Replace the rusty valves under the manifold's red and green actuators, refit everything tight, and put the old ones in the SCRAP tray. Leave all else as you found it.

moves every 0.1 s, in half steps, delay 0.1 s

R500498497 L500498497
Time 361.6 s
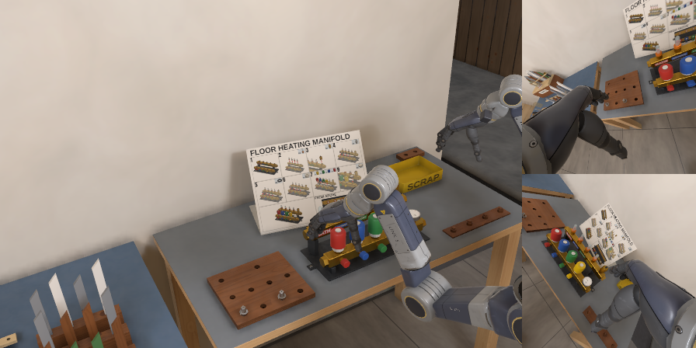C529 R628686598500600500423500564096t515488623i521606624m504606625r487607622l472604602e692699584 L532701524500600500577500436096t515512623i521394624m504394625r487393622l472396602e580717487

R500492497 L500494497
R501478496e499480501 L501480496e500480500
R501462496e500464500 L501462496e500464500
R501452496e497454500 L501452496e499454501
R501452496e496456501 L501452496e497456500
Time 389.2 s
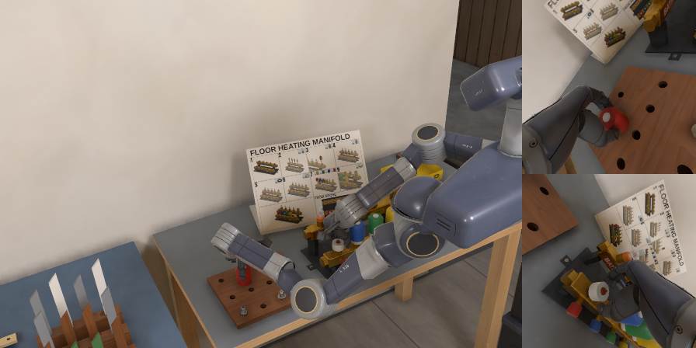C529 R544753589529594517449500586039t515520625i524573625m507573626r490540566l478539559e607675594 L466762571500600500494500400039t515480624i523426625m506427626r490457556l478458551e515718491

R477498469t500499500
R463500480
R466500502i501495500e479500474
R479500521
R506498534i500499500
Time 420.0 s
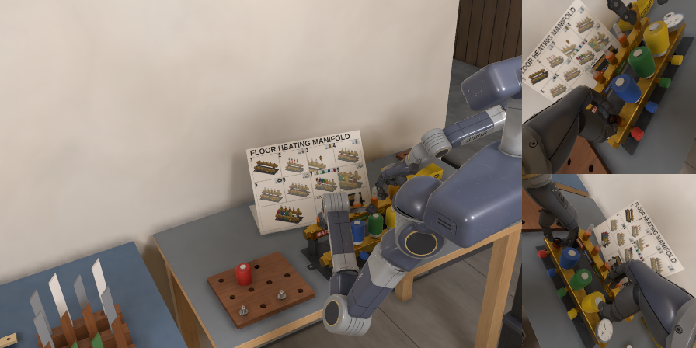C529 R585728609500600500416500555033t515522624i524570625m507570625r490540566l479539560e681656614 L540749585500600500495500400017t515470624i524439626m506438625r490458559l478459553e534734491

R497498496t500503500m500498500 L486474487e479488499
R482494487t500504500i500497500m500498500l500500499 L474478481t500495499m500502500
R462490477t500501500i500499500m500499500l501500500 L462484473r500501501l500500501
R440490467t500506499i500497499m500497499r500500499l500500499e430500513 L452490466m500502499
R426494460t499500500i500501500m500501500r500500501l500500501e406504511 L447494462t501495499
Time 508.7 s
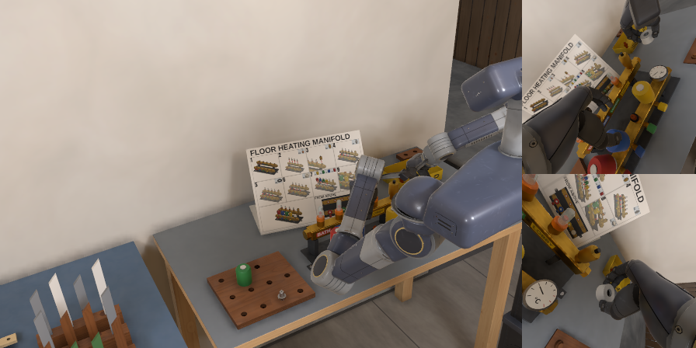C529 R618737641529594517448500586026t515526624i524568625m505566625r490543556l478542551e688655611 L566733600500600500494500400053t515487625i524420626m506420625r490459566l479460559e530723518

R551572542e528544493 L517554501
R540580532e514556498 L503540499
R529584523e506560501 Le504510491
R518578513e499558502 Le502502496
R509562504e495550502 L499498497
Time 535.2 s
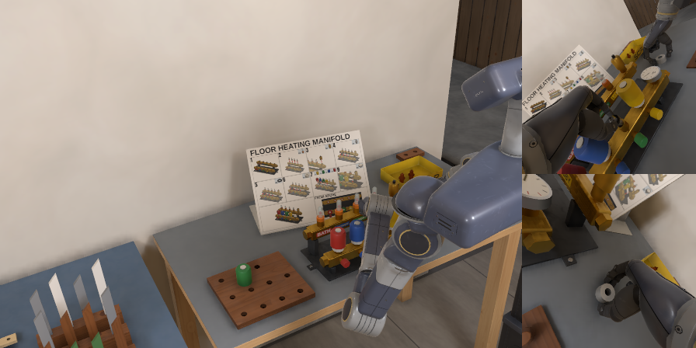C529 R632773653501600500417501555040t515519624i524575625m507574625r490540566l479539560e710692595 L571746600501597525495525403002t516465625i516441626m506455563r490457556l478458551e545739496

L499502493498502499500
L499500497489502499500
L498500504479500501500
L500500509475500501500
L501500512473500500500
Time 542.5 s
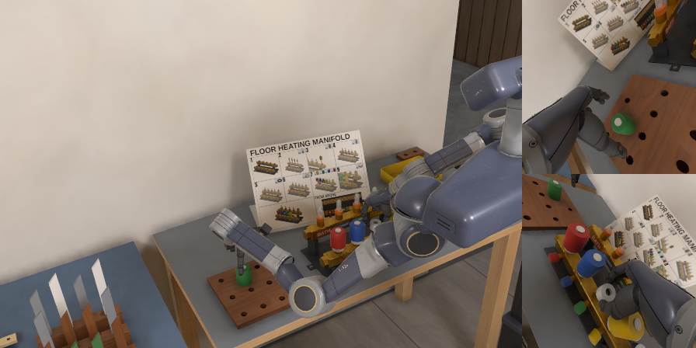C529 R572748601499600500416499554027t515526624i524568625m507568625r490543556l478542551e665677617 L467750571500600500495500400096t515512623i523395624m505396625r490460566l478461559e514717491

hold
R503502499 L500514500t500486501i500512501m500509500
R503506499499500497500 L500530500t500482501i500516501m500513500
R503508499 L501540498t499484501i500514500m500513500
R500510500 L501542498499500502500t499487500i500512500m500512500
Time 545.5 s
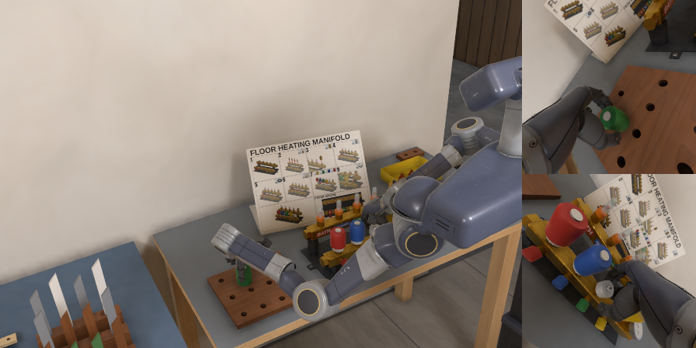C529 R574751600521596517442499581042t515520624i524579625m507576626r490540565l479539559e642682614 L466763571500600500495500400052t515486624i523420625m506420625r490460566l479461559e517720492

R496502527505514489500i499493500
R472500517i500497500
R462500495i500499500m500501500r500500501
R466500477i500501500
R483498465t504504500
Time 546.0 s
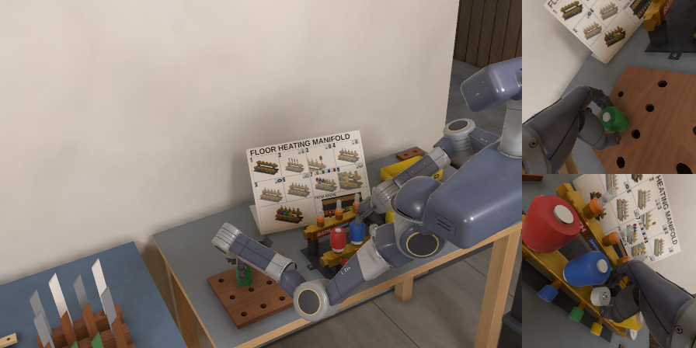C529 R570752604530594517449500586042t511516624i523572625m506573625r490540566l479539560e635682611 L466762571500600500495500400052t515486624i523420625m506420625r490460566l479461559e517720492

R507498466t505506500
R531500482e513498506
R545502504t500501500m500499500e532492516
R541502522
R525502532t499499500m500495500
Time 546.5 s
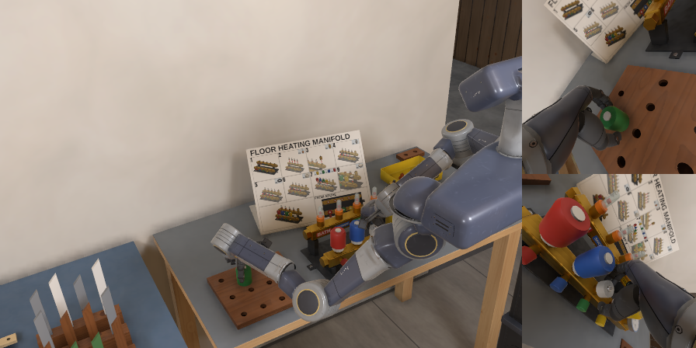C529 R574752600529594518449499586041t516521624i524579626m506575625r490540566l479539560e634682611 L466763571500600500495500400052t515486624i523420625m506420625r490460566l479461559e517720492

R498502528i499493500m500499500
R473500518i500498500
R462500495
R466498475
R483498465t504504500e472500489
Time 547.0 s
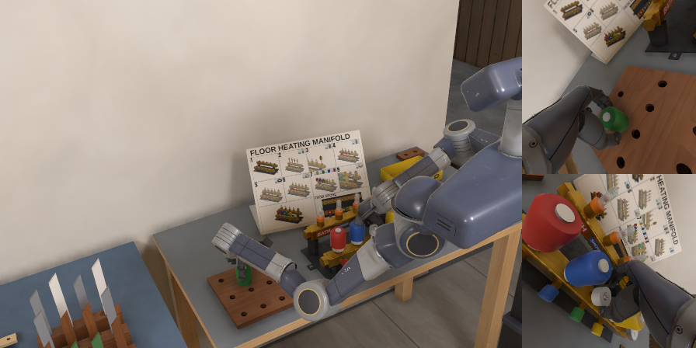C529 R570753604530594517449500586042t511516625i524573626m506573625r490540566l479539560e635682611 L466762571500600500495500400052t515486624i523420625m506420625r490460566l479461559e517720492

R508498469t504506500
R533498482t502503500
R544500501t500501500
R541502522t500499500
R527502533m500495499
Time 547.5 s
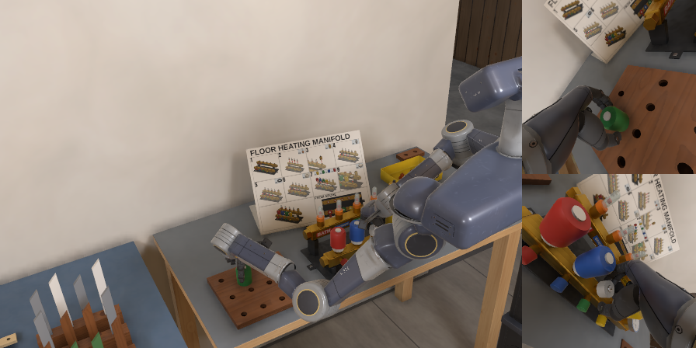C529 R574752601529594518449499586040t515521625i525578626m506574625r490540566l479539560e636683612 L466762571500600500495500400052t515486624i523420625m506420625r490460566l479461559e517721492

R498500528i499494499m500498500
R472498517m499500500e483496494
R462498495i499500500m500501500e466496488
R466498475i500501500e461504484
R483498465t503504499e471508486
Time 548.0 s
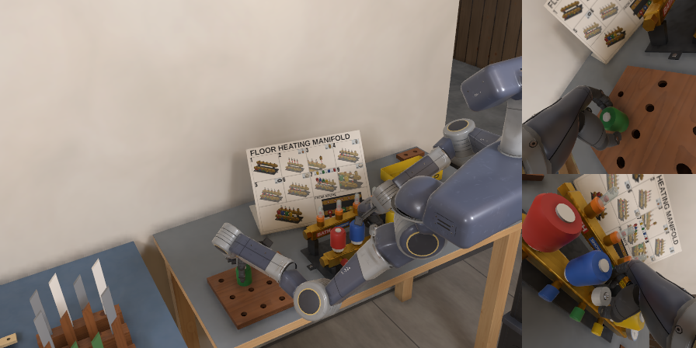C529 R570753604530594518449500586042t512516625i523573625m506573625r490540566l479539560e635682611 L466762571500600500495500400052t515486624i523420625m506420625r490460566l479461559e517720492

R509498467t504506499e491502496
R535500483t501503500
R545500504
R541500522t499499500m499495499
R525500532i499495500m499495499
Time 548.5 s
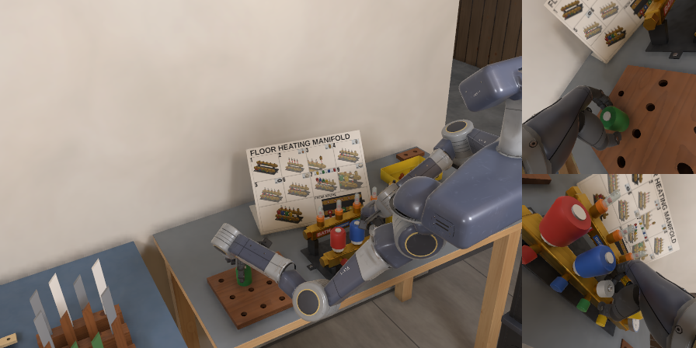C529 R574752600529594518449499586041t516521624i525579625m507575626r490540566l479539560e634683611 L466763571500600500495500400052t515486624i523420625m506420625r490460566l479461559e517720492

R498500528i499493500m500499500
R472500517i500497500
R462500495i500500499e466498488
R466500475i500501500e459502483
R483496465t504504500e471506486
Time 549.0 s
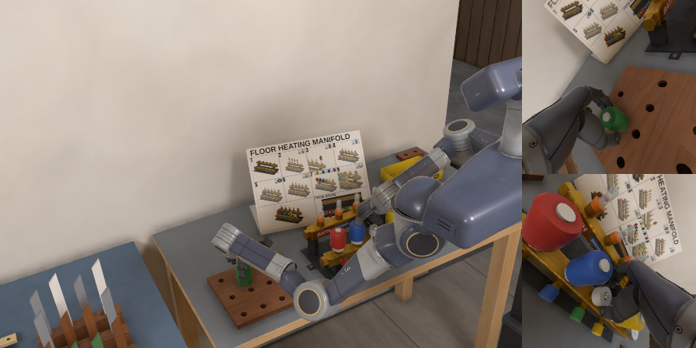C529 R570753604530594518449500586042t511516624i524572625m506573625r490540566l479539560e635682611 L466762571500600500495500400052t515486624i523420625m506420625r490460566l479461559e517720492

R505498467t505506500e487504494
R514500480t502503500
hold
Rt499499500
Rm500496499
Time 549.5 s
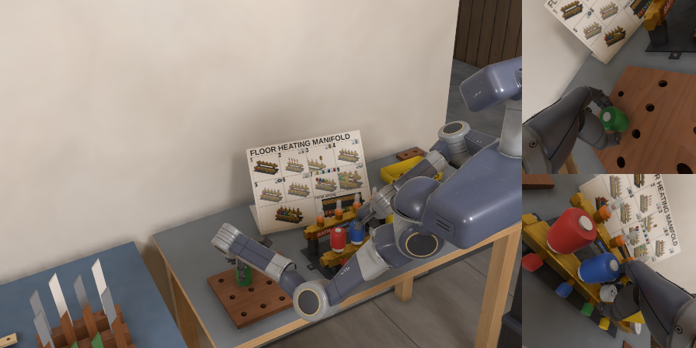C529 R569753599529594518449500586039t516521624i524573625m507576626r490540566l479539560e631683610 L466762571500600500495500400052t515486624i523420625m506420625r490460566l479461559e517721492

R508500497
R524500500m499495499
R543500507
R542500520m499492499
R526500530
R498500528498500499500i499493499m500499500
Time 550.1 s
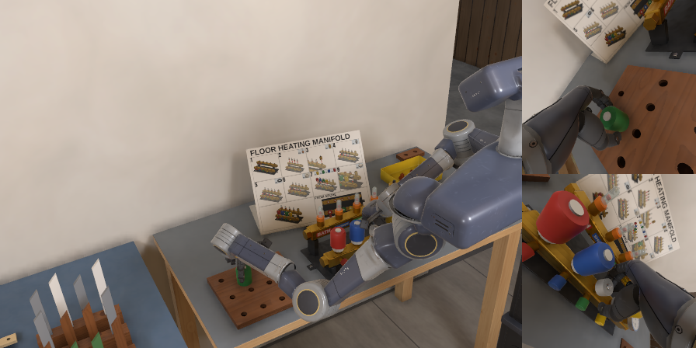C529 R575753601529594518449499586040t515520624i525579626m506572625r490540566l479539560e636683612 L466763571500600500495500400052t515486624i523420625m506420625r490460566l479461559e517721492

R473500518m500502500e485496495
R462500495i500499500m500503500e466496488
R466498475i500501500
R485498466t503503500
R509498467t504505500
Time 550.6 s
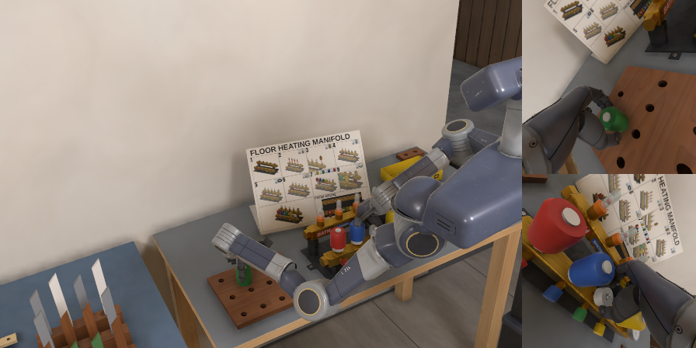C529 R569753603530594517449501586041t512516624i524572625m506573625r490540566l479539560e632682611 L466762571500600500495500400052t515486624i523420625m506420625r490460566l479461559e517720492

R533500482
R546500502t500501500
R541500522m500494499e535492515
R527502531t499499500i499494500m500494499e526490510
R498500528i499492500m500498500e507494503
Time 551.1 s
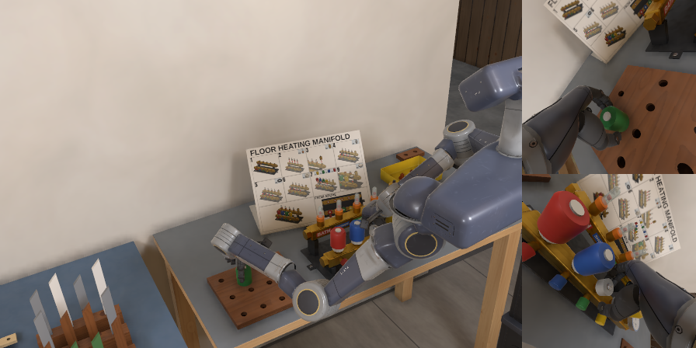C529 R575753601529594517448500586041t515521624i525579626m506574625r490540566l479539560e636682612 L466762571500600500495500400052t515486624i523420625m506420625r490460566l479461559e517720492

R472498518i499497500m500500501e485500495
R462498495m500501500e469500490
R467500476i500501500m500501500
R485498466t504503500
R509498467t504505500
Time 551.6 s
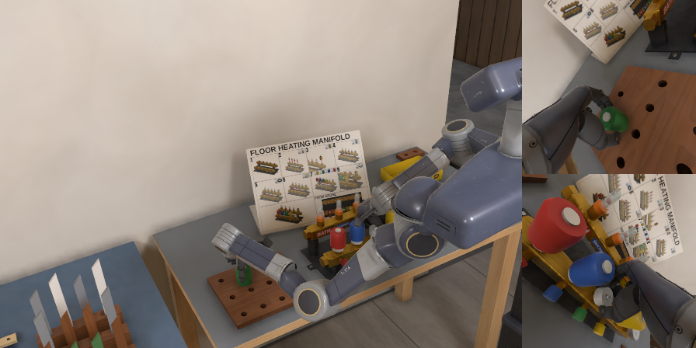C529 R569753603530594517449501586041t512516624i523572625m506573625r490540566l479539560e633682611 L466762571500600500495500400052t515486624i523420625m506420625r490460566l479461559e517721492

R533500482t502502500
R546500502
R541502522t499500500m500494499
R527502531t499500500m500494499e528490511
R498500528i499492499m500498500e505486504
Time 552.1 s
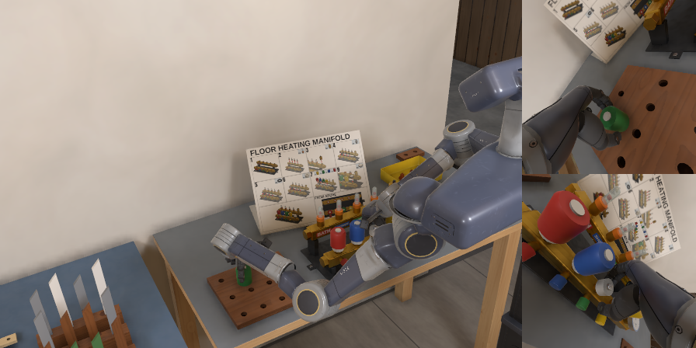C529 R575753601529594517448500586041t516521624i525579626m506574625r490540566l479539560e636683612 L466763571500600500495500400052t515486624i523420625m506420625r490460566l479461559e517721492

R472498517i500497499e483498494
R462498495i500499500m500501500e468506487
R467500476i500501500e465504485
R485498466t504503500
R509498467i500501500
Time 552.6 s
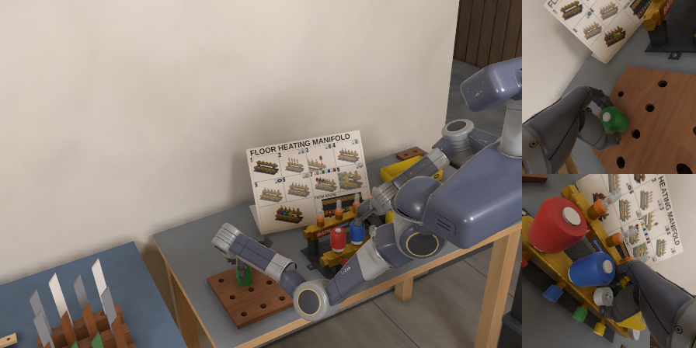C529 R569753602529594517448501586040t513518625i524572625m507573625r490540566l479539560e631682610 L466762571500600500495500400052t515486624i523420625m506420625r490460566l479461559e517720492

R533500482
R546500502
R541500522t499500500m499494499
R527502531i499494500m499494499
R498500528i498492500m500498500e505492503
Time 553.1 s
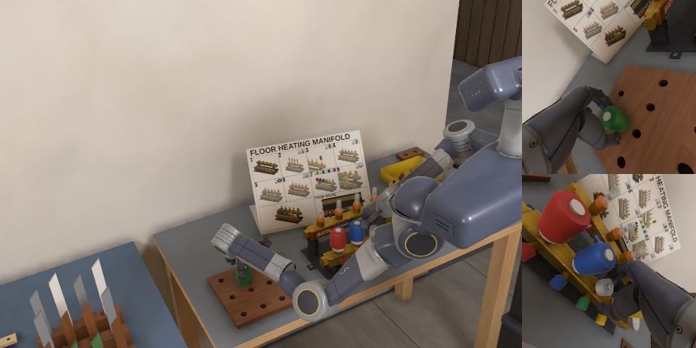C529 R575753602529594517449500586040t515520625i525578626m506574625r490540566l479539560e638683613 L466762571500600500495500400052t515486624i523420625m506420625r490460566l479461559e517721492

R472498517i499496500e480490495
R462500495i500500499m500501500
R467500476i500501500
R485498466t504503500
R509498467i500501500
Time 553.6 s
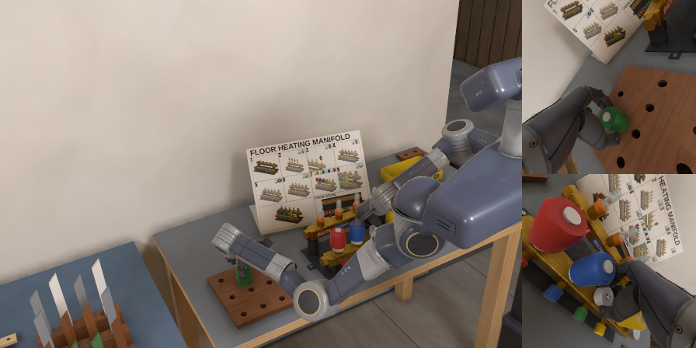C529 R569753603530594517449501586041t512517625i523572625m506573625r490540566l479539560e633682610 L466762571500600500495500400052t515486624i523420625m506420625r490460566l479461559e517720492

R533500482
R546500502
R542500520m500494499e533492514
R526502530i499493500m500494499e529486514
R498500528i499492500m500498500
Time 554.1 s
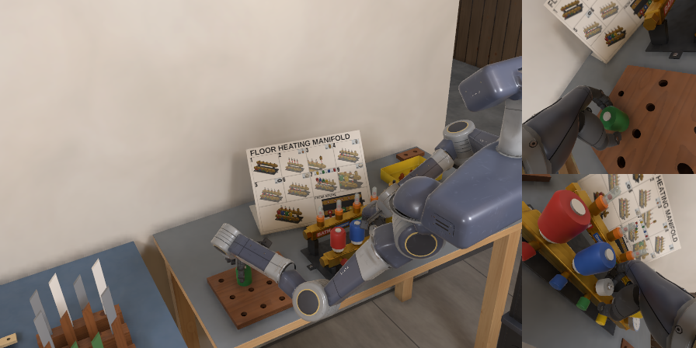C529 R575753601529594517448500586042t515520625i524579626m506575625r490540566l479539560e636683612 L466763571500600500495500400052t515486624i523420625m506420625r490460566l479461559e517720492

R475498519
R477498511i501500500m500501500
Ri500501500
hold
hold
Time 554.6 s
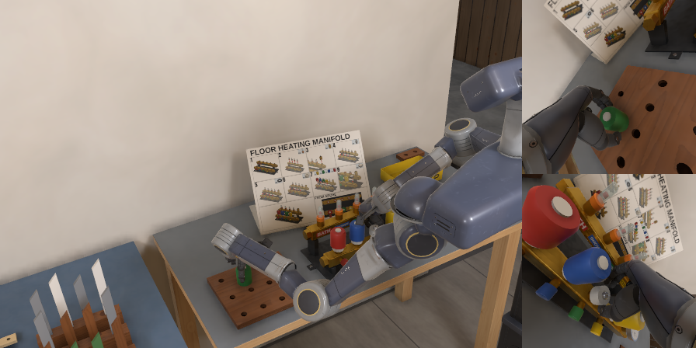C529 R572753605530594517449501586040t513518625i524572626m506573625r490540566l479539560e636682612 L466762571500600500495500400052t515486624i523420625m506420625r490460566l479461559e517720492

R485498489t502504499
R472498475502500501500
R482498467t504506499
R507498468t505507499
R531498482e511498505
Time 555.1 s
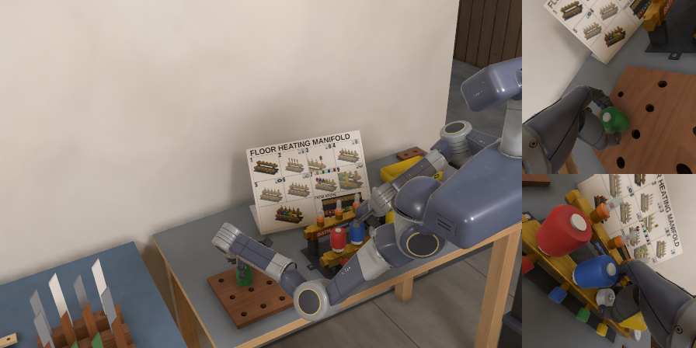C529 R569753601529594518448500586039t514519624i523573626m506573625r490540566l479539560e631683610 L466762571500600500495500400052t515486624i523420625m506420625r490460566l479461559e517720492

R543500503t500499500e529492514
R540500523t498498501e535492515
R525500532m499496500e530494512
R498500528i499495499m500499500e507496503
R473500516e485500495
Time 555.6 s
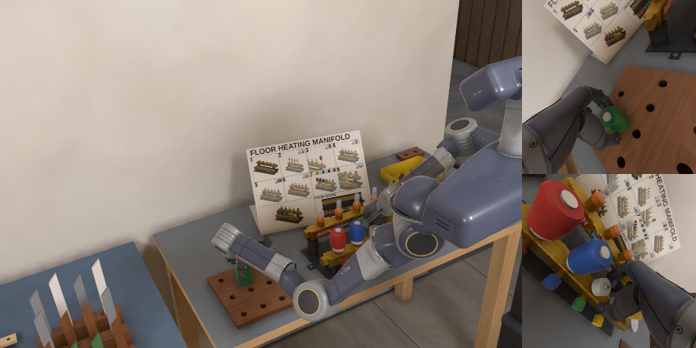C529 R575753603529594518448500586038t515521624i524574626m506573625r490540566l479539560e638682613 L466762571500600500495500400052t515486624i523420625m506420625r490460566l479461559e517720492

R462500495i501500500e467504486
R467500476i500501500e465504485
R483498465t505504500
R507498468t505506499
R533498482
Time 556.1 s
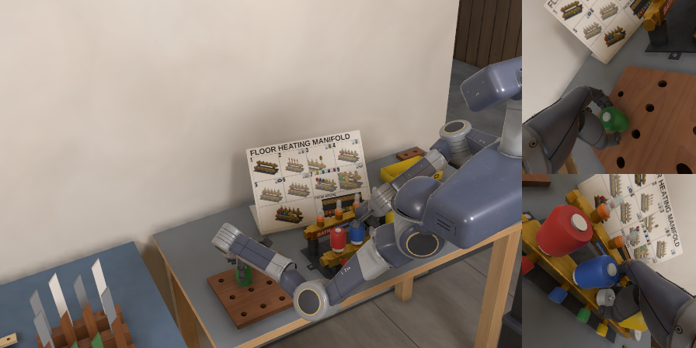C529 R569753601529594518448500586040t514518625i524573625m506573625r490540566l479539560e631682610 L466762571500600500495500400052t515486624i523420625m506420625r490460566l479461559e517720492

R546498502t500501500
R541500522t499499500
R525502532m499496499
R497500530i499494500e505492503
R472498518i500498500e482490496
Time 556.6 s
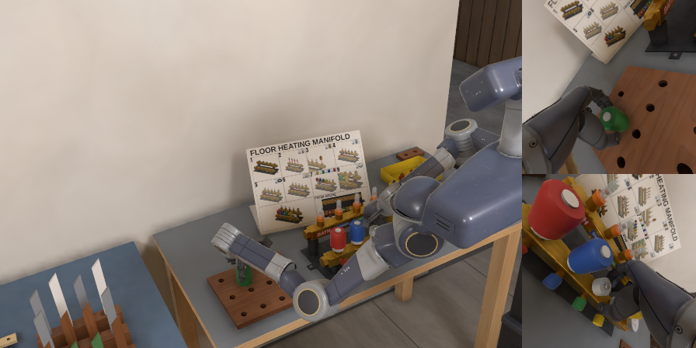C529 R576753604529594518449500586038t515520624i523574625m506573625r490540566l479539560e638682612 L466762571499600500495500400052t515486624i523420625m506420625r490460566l479461559e517720492

R462500495
R466500475m500501500
R483498465t505504500i500501500
R509498467t506506500
R533500482t502504500
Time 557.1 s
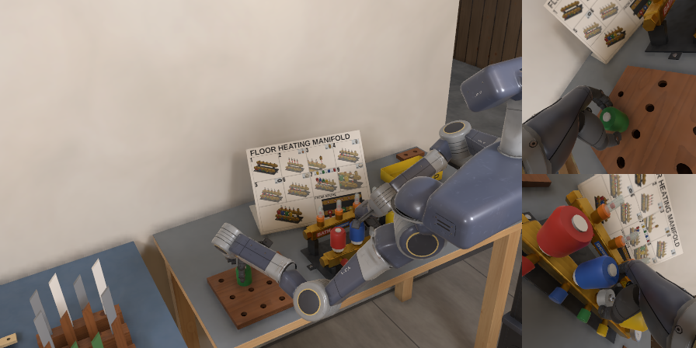C529 R568753601529594518448500586040t514518624i524573625m506573625r490540566l479539560e631683610 L466762571500600500495500400052t515486624i523420625m506420625r490460566l479461559e517720492

R545500504t500501500e532492516
R541500522m500496500
R525500532t499499500i499495500m500495500
R497500530i499494500m500499500
R472500518i500498500
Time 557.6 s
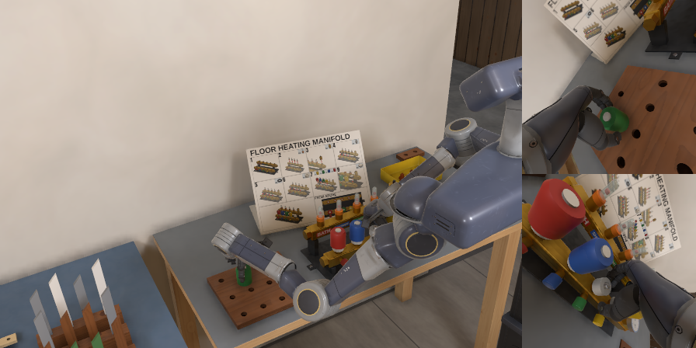C529 R576754603529594518448500586038t516521624i524575625m506573625r490540566l479539560e637682613 L466762571500600500495500400052t515486624i523420625m506420625r490460566l479461559e517720492

R462500495
R466498475i500501500
R483496465t504504500e472500489
R509498467t505506500
R533500482
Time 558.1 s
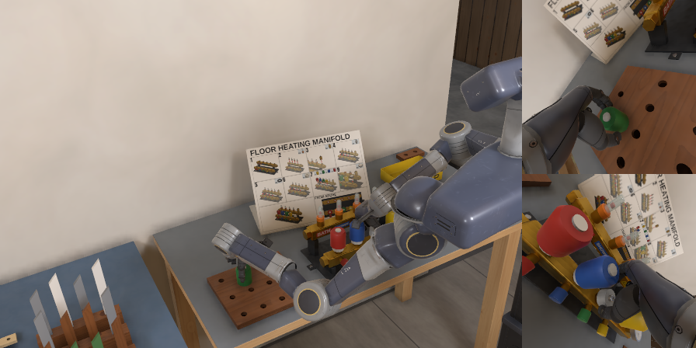C529 R568754601529594518448500586040t514518624i523573626m506573625r490540566l479539560e631683610 L466762571500600500495500400052t515486624i523420625m506420625r490460566l479461559e517721492

R544500501t500501500
R541500522
R527502533i499495499m500495499
R499500530i499494499e507492503
R472498517i500498500m500499500e484490497
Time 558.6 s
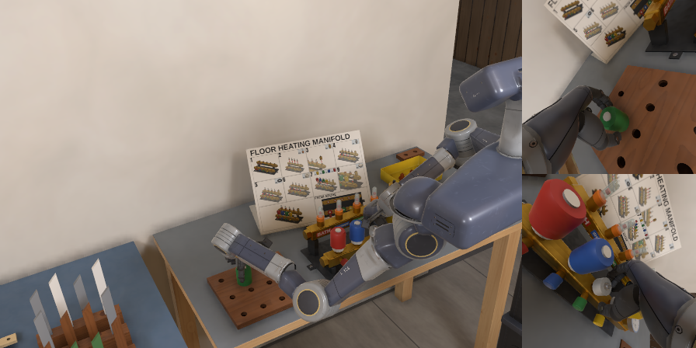C529 R576754604529594518449500586037t515521624i524573625m506573625r490540566l479539560e638682612 L466762571499600500495500400052t515486624i523420625m506420625r490460566l479461559e517721492

R462498495499492502500
R467498476498482504500i500501500m500501500
R488496465497478505500
R509498467497478505500t505506500
R534500485497478505500
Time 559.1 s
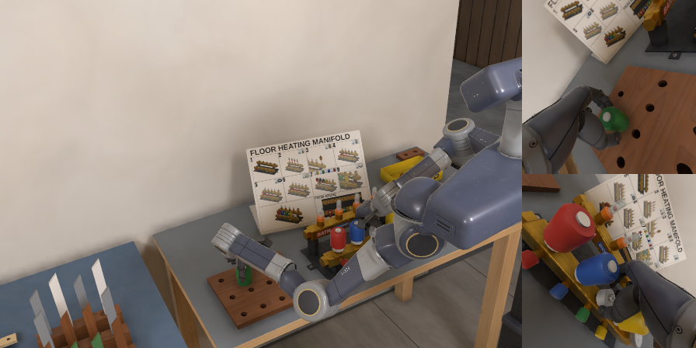C529 R569754601526595519440500580040t514518624i524573625m506573625r490540566l479539560e635681612 L466762571500600500495500400052t515486624i523420625m506420625r490460566l479461559e517721492

R542500500497478505500t500501500e559482521
R522500510496478503500t499500500m500496500e542482514
R493500510496480503500i499496500m500495500
R488498507497488501500t500499500i499494500m500496499
Ri500497500m500499500
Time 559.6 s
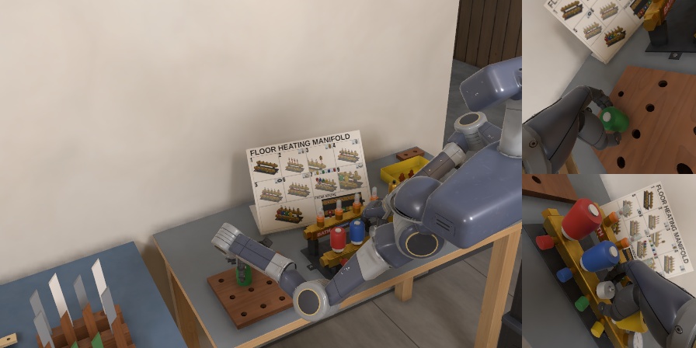C529 R572754601517596521424499565038t515521624i523574625m506573626r490540566l479539560e645678615 L466762571500600500495500400052t515486624i523420625m506420625r490460566l479461559e517721492

Ri501500500
Ri500501500m500501500
Rt500504500i500495500m500495500
Rt500505500
Rt500505500i500495500m500495500
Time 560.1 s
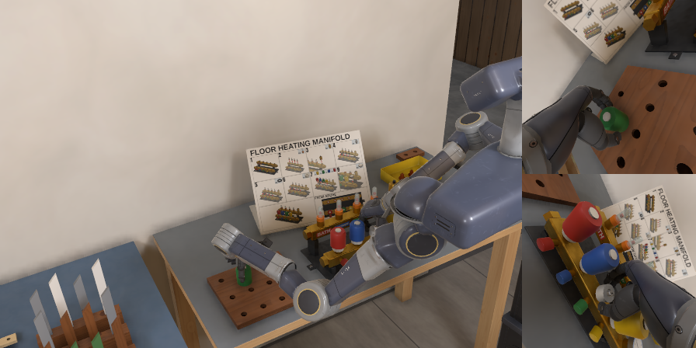C529 R571754601518596521424500565031t515523624i524569626m506569626r490540566l479539560e645678615 L466762571500600500495500400052t515486624i523420625m506420625r490460566l479461559e517720492

Rt500505500i500499500
Rt500507499i499495499m500496499r500500499
Rt502520494i499489497m500490496r500500497l500500498
Rt503532487i498482494m499484493
Rt504535485i498481493m499483492r500500497l501500497
R501498498500502500500t504535486i497480494m499482493r500500497
R501498498500514500500r500500497l501501498
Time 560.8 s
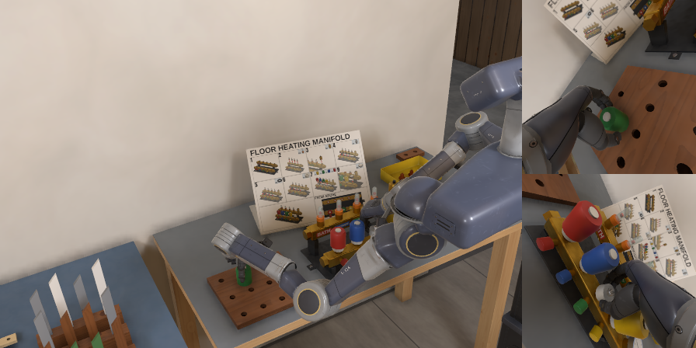C529 R571754602518596521424500565026t515527624i524568625m506567625r490540563l479539557e645678615 L466762571500600500495500400052t515486624i523420625m506420625r490460566l479461559e517720492

R501498498500528500500r500500497l500500498
R502498501500534500500r500500497l500500498
R502498501500536500500e471510491
R502498501500536500500r500501497l500501498
R502498501500536500500t508535485l500501498
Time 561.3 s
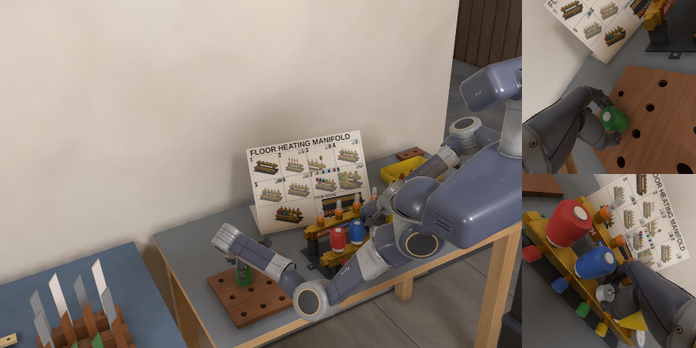C529 R571754601522596516441500581025t512526624i524567625m506566625r490540559l479540554e639682613 L466762571500600500495500400052t515486624i523420625m506420625r490460566l479461559e517720492

R502498501500536500500
R502498501500536500500
R502498501500536500500t510536485r500501499l500501499
R502498501498536499500e472510484
R502498501498536499500
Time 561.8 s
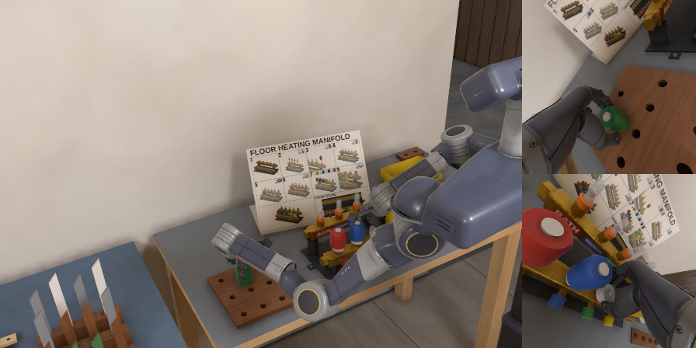C529 R571754602525596509471499596025t511526624i524566625m506566625r490541557l478541552e632686610 L466762571500600500495500400052t515486624i523420625m506420625r490460566l479461559e517721492

R503498499500534500500t511536485r500502499
R504498500500522500500
Rt513536485
R503498499499504497500
hold
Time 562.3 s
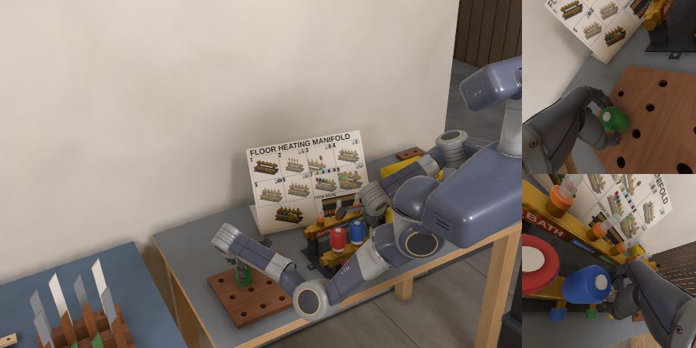C529 R571754602526596503492499600025t510526624i525566625m506566625r490543556l478542551e628688607 L466762571500600500495500400052t515486624i523420625m506420625r490460566l479461559e517720492

Rt514536485
Rt512528490i497486495m500487495 Lt500496500i500504500m500504500
Rt504510498i499495499m500495499 Lt500495500i500505500m500505500
Rt500499500i500501500m500501500 Lm500505500
Rt500498500i500502500m500502500 Lt500496500i500504500m500505500
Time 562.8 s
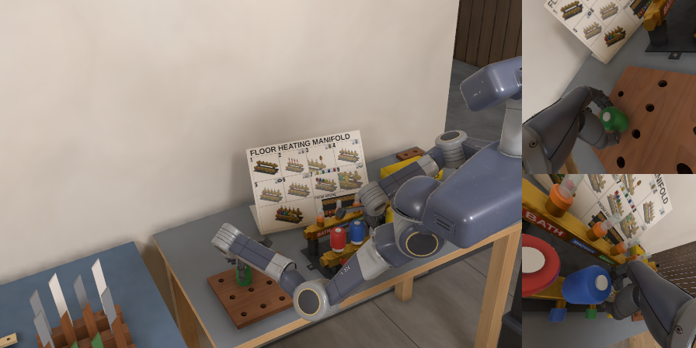C529 R571754602527596503492499600026t510526624i525566625m506566625r490543556l478542551e628688607 L466762571500600500495500400046t515483624i523423625m506423625r490460566l479461559e517720492

Rt500497500i500503500m500503500 Lt500501500i500499500m500502500
Rt500497500i500504500m500504500 Lt501487498i500506499m500506498r500500499l500500499
Rt503494500i499507500m500507500r500498504l501498502 Lt502472493i499513498m500512496r500500497l500500497
Rt504496500i499505500m500505500l501497503 Lt503461487i498519496m499518494l501500497
Rt504498500i499502500m500502500r500498507l500498505 Lr500500497
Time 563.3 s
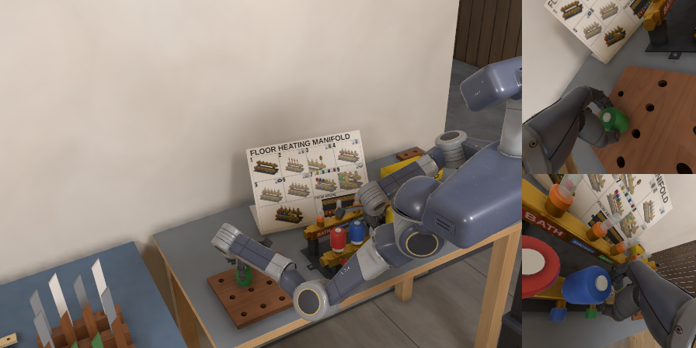C529 R571754601528596502493500600037t510521624i525572625m506572625r490542557l478541552e628688607 L466762571500600500495500400040t515480624i524425625m506426625r490460565l478461558e517720492

Lt504462487i498521495m499520493r500500497l501499498
R504496500r500500504l501500503 L503496499m500520493l501499498
R504476500t501501500r500500502l501500502 L503486499r500500497l500500498
R503452499r500500502e500470509 L504472500t504462486l500500498
R504430502l500500502e496434513 L508448502t504461486r500499497l500500498e487486496
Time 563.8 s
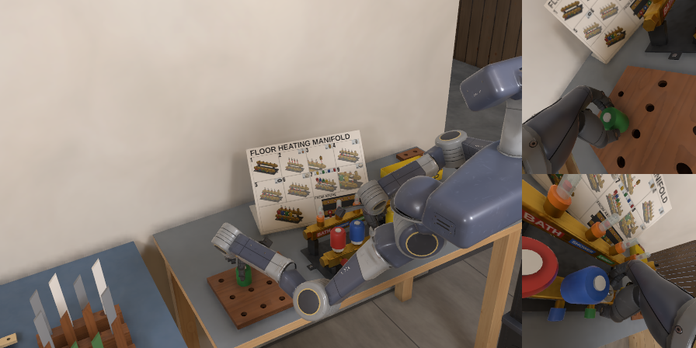C529 R571752602528596502493500600041t514519624i524574625m506574625r490540564l479539557e628688607 L466762571500600500495500400039t515480624i524426625m506427625r490460561l479460555e517720492

R509416504e499404515 L516428503e483482494
R526416515e516390517 L533416509r500499498l500499498e491488500
R547428527r500500501e541392517 L551414513e492490503
R567444541e566420520 L568420519r500499498e495492502
R579460549e583452522 L580430523
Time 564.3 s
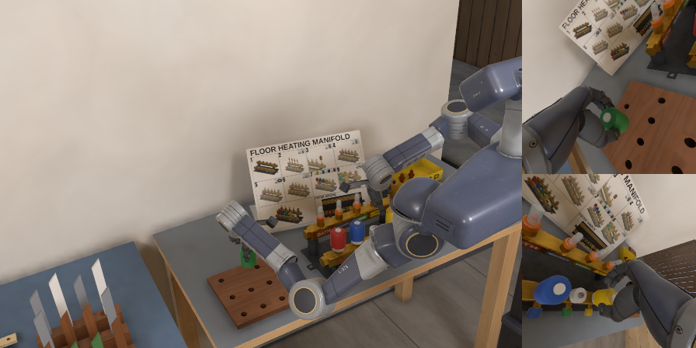C529 R578730606527596502493499600040t515519624i524574625m506574625r490540566l479539559e636660612 L474741573499600500495500400039t515480624i525427625m506427625r490459557l478459551e514717490

R581472552e593474522 L587442526
R585482554500500500500e597478515 L592452526r499499499l500499500
R585490554e598482509 L595462528
R587496555e599486501 L598468527
R587498555e600488495 L600472528
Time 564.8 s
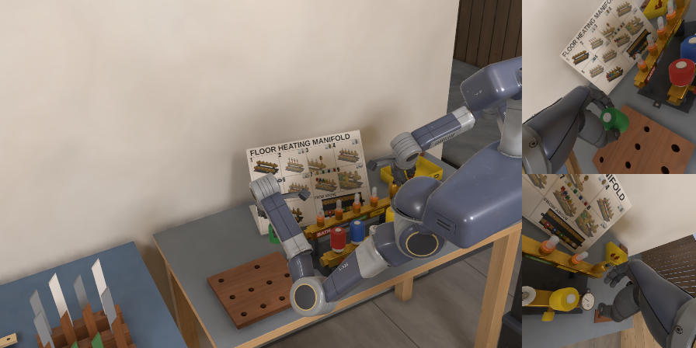C529 R598725619527596502493500600040t515519624i524574625m506574625r490540566l479539559e657654616 L496729580499600500495500400039t515480624i525427625m506427625r490457556l478458551e515718493

R587500555 L600478528
R585500554 L599480530
R583504553e598526480 L602484529
R582506550e593538476 L602488529501500498500
R575508547e580522472 L602490529
